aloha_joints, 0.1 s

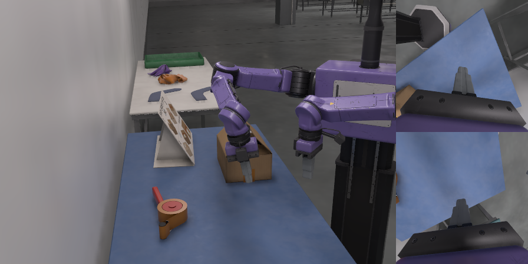R joints 109 53 66 93 -39 -95 40, 525 -246 231, -9 19 -98, -40 89 21, 0. L joints 103 4 80 90 -48 -97 18, 417 -92 229, 0 0 -100, 99 -11 0, 0. Torso joints 772. Base. Camera 1593 237 822, -80 -49 -35, -51 86 -4
[1.792, 0.062, 1.393, 1.578, -0.836, -1.692, 0.314, 0.00, 1.904, 0.927, 1.161, 1.630, -0.675, -1.655, 0.691, 0.00, 0.772, 0.000, 0.000, 0.000]

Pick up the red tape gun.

[1.796, 0.063, 1.393, 1.587, -0.837, -1.690, 0.321, 0.01, 1.909, 0.934, 1.160, 1.642, -0.678, -1.655, 0.696, 0.00, 0.772, 0.040, 0.000, -0.028]
